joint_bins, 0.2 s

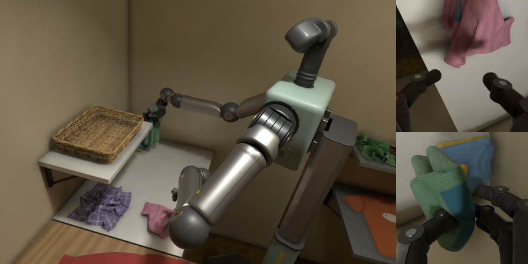R joints 48 -9 -7 44 18 -66 -19, 800 -139 1018, 45 -3 -89, 88 21 43, 4, tips 0 -10 145, 23 24 147, 0 12 148, -23 24 147. L joints 15 67 -61 134 -40 -55 -60, 328 223 956, 35 -11 -93, 93 7 35, 51, tips 0 35 145, 23 -102 129, 0 -33 147, -23 -102 129. Torso joints 934. Base. Camera -51 925 1833, 38 -76 -53, -85 -52 13

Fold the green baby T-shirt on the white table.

129 128 128 127 128 128 128 0 128 128 128 128 128 128 128 128 128 128 128 128 128 128 128 127 128 128 128 103 128 128 128 128 128 128 128 128 128 128 128 128 128 97 128 128
